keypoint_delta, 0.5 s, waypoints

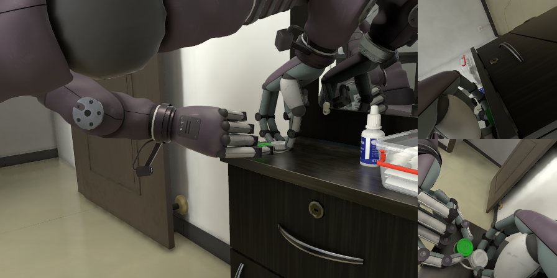R 122 150 646, -2 100 -1, -47 0 88, 19, tips 15 25 139, 25 62 140, 5 56 139, -9 37 58, -23 36 52. L 80 155 636, 86 21 46, -47 -1 88, 7, tips 16 -32 137, 14 -69 139, 7 -38 65, -9 -36 58, -23 -36 52. Camera 789, -1 21 98, 100 4 0

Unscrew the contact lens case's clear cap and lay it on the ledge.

R501499497491501515507501490t508535487i495478490m500487494r500500500l500500500 L502501495497498503492498516t504460480i510561462m500500500r500500500l500500500
